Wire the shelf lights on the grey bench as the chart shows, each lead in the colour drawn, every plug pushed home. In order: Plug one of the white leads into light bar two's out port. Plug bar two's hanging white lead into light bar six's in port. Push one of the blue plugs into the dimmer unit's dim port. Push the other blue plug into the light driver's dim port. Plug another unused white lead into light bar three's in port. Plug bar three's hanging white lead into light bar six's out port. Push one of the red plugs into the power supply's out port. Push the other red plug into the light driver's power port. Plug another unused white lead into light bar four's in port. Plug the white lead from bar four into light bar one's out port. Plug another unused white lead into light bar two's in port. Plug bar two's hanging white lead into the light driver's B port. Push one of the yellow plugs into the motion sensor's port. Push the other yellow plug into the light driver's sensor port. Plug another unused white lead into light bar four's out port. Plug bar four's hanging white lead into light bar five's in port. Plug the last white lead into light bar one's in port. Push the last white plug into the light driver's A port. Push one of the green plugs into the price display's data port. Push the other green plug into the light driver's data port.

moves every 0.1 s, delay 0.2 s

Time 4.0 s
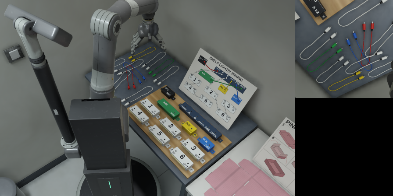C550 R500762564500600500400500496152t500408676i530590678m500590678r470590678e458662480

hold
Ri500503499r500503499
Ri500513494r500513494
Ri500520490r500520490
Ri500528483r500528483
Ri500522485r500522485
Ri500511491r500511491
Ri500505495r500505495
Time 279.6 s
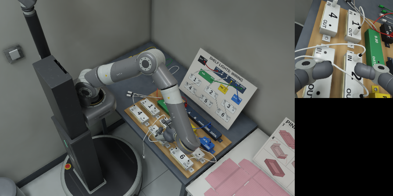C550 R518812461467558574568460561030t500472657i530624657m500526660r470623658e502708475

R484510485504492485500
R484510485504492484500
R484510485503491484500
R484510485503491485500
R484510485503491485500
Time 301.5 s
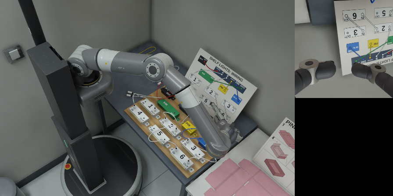C550 R596786441545553572431469565022t500476658i530623658m500521660r470623659e509698455

R497519479511515504500
R497519479512514504500
R498519479512513504500
R497519480513513503500
R497518480513513503500
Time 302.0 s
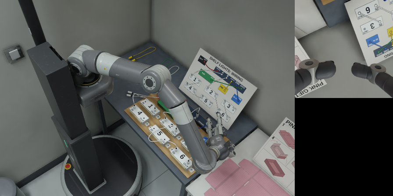C550 R595796430560542568454448572022t500476658i530623658m500521660r470623659e505707444

R497518480513512504500
R498515481513512505500
R498513482512513506500
R498508485511513508500
R497505487509512510500
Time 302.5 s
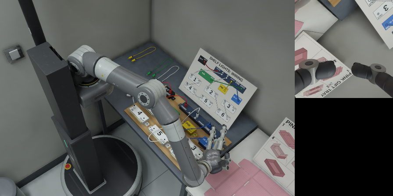C550 R594805418573531561476428565022t500476658i530623658m500521660r470623659e501717435

R498501488508513510500
R498500489507514510500
R498499490507514510500
R498499491507513510500
R499499490508514509500
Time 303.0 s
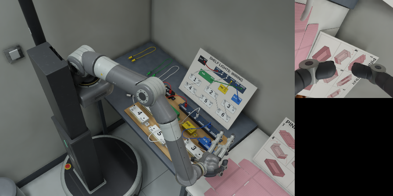C550 R593806411581536547507416554022t500476658i530623658m500521660r470623659e501710437

R499499489508515508500
R498500490508515507500
R498499491508515506500e503487509
R498500491509515506500
R499500490509515505500
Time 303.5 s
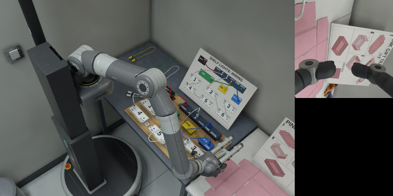C550 R592806405586542530532411533022t500476658i530623658m500521660r470623659e502701440

R498500490509516504500
R498499491509516503500
R499499496510515504500
R500499501510514505500
R500499506510514507500
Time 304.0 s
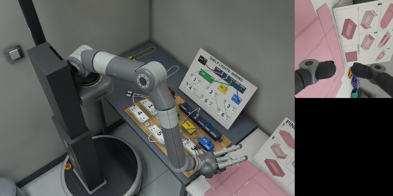C550 R591806400588545512545411504022t500476658i530623658m500521660r470623659e501695443

R499499510510513508500
R500498515509513509500
R501499518508512511500
R501499520508512511500
R501498520508513511500
